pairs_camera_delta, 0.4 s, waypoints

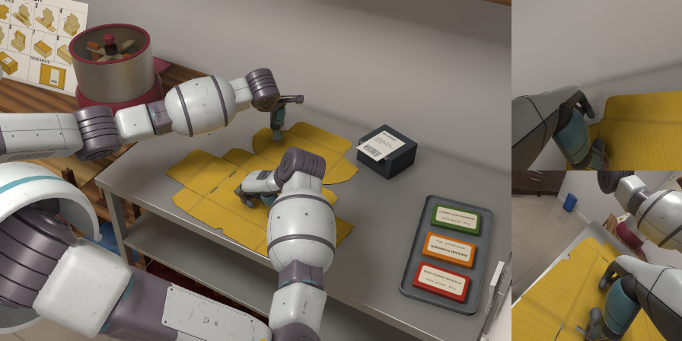R 16 107 1512, 8 66 75, -80 -41 44, 26, tips 24 25 133, 25 90 134, 9 54 93. L 71 -114 1754, 10 78 61, -10 62 -78, 29, tips 24 -24 133, 24 -93 135, 8 -54 93. Base. Camera 1085, -2 -75 -66

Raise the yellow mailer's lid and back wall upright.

R: position x=+1 y=+17 z=+15 rotation rx=+0.2 ry=+0.1 rz=+0.0 grip=+1 thumb thumb_x=+0 thumb_y=+0 thumb_z=+0 index index_x=+0 index_y=+0 index_z=+0 middle middle_x=+0 middle_y=+0 middle_z=+0 | L: position x=+0 y=+7 z=+4 rotation rx=+0.1 ry=+0.0 rz=-0.1 grip=+1 thumb thumb_x=+0 thumb_y=+0 thumb_z=+0 index index_x=+0 index_y=+0 index_z=+0 middle middle_x=+0 middle_y=+0 middle_z=-1 | base forward=+0 left=+0 turn_left=+0.0
